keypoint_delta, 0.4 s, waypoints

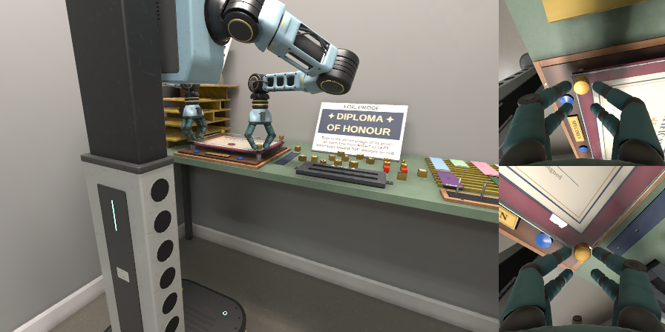R 42 202 942, 1 100 -8, 98 0 18, 27, tips 19 -22 131, 19 22 131, -19 21 131, -19 -22 131. L -230 201 1100, 6 100 -5, 63 0 78, 28, tips 19 22 131, 19 -22 131, -19 -22 131, -19 21 131. Base. Camera 1074, 0 29 96, 100 -2 0

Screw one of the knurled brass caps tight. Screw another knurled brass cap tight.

R507500506551500481480500547t500500500i500500500m500500500r500500500 L501500509451500529554500508t500500500i500501500m500500500r500500500 B500500500
